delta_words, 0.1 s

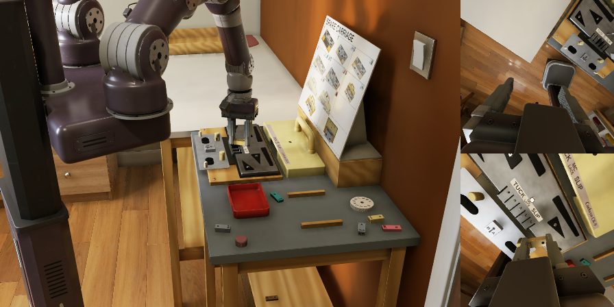R 21 608 1311, 0 100 0, 96 0 -29, 35. L -233 408 1529, 0 100 0, 52 0 -85, 94. Base. Camera 688, -1 45 90, 100 1 0

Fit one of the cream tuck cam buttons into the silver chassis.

R left 11 down 2 away 54 ccw 15 close 9 L right 0 B500500500
